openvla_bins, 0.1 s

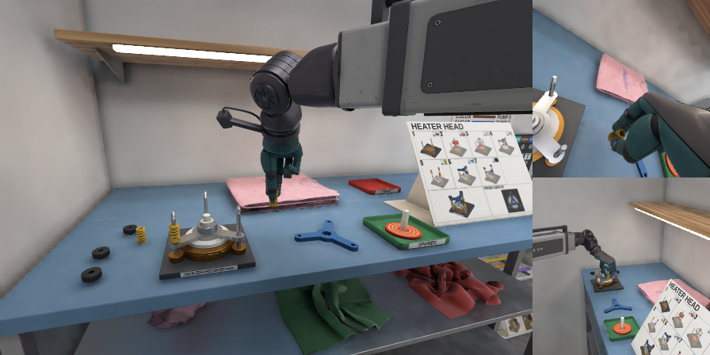R 13 30 516, -2 96 27, 12 -26 96, 9, tips 14 34 122, 24 55 121, 6 60 123, -8 29 65, -17 31 58. Base. Camera 291, 2 -96 -26

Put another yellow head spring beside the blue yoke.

128 143 132 128 128 128 0 128 128 128 128 128 128 128 128 128 128 128 128 128 128 128 128 128 128
